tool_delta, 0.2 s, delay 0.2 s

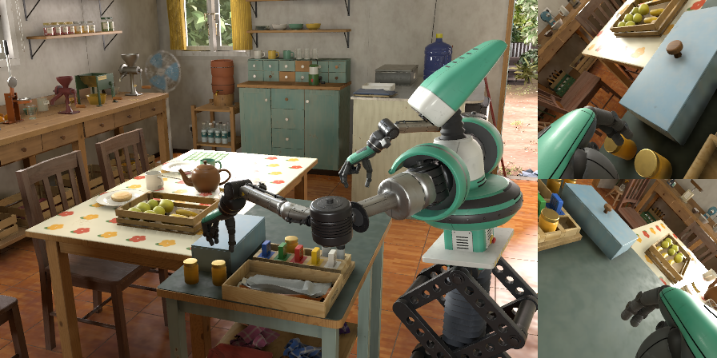R 297 603 1898, 0 100 1, -100 -1 9, 57, tips 15 11 124, 24 83 126, 6 83 126, -10 40 66, -21 39 60. L -152 661 1522, 1 100 0, 70 -1 -72, 63, tips 15 -8 124, 24 -86 125, 6 -86 125, -10 -40 66, -22 -39 59. Base. Camera 1594, -1 29 96, 100 2 0

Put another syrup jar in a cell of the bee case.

R452476496500500510505t500498500i500502500m500503500r500500500l500500500 L500491514501500495501t500501500i500500500m500501500r500500499l501500499 B500500500
